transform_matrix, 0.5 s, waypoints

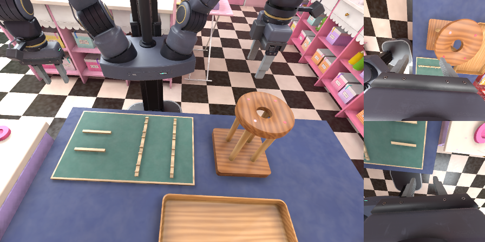R 350 -317 203, 0 0 -100, 0 -100 0, 45. L 493 298 326, 0 1 -100, 98 -18 0, 82. Camera 888 -5 610, -60 15 -79, 17 98 6
right matrix: 1.000 0.001 0.003 0.350 0.001 -1.000 0.004 -0.317 0.003 -0.004 -1.000 0.203; gripper: 0.045
left matrix: 0.183 0.983 0.004 0.493 0.983 -0.183 0.010 0.298 0.011 0.002 -1.000 0.326; gripper: 0.082

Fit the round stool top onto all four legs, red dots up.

right matrix: 1.000 0.001 0.004 0.350 0.001 -1.000 0.005 -0.317 0.004 -0.005 -1.000 0.203
left matrix: 0.183 0.983 -0.005 0.444 0.983 -0.183 0.011 0.287 0.010 -0.007 -1.000 0.327
